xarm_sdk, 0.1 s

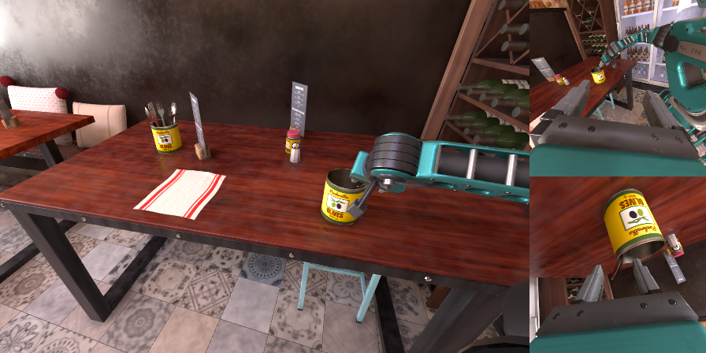R 372 -505 910, 46 -59 -66, 85 50 14, 53. L 372 105 1100, -21 -96 -19, -91 26 -32, 94. Camera 115 -48 1213, 71 -46 -53, -54 -84 0
right.set_servo_cartesian([372.5, -505.5, 909.7, 167.8, 47.2, 111.6])
right.set_gripper_position(476)
left.set_servo_cartesian([372.0, 105.2, 1099.8, -120.9, -68.3, -163.0])
left.set_gripper_position(850)

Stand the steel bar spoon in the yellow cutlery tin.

right.set_servo_cartesian([372.8, -505.2, 910.3, 167.8, 47.2, 111.6])
right.set_gripper_position(552)
left.set_servo_cartesian([372.0, 105.3, 1099.9, -120.9, -68.3, -163.0])
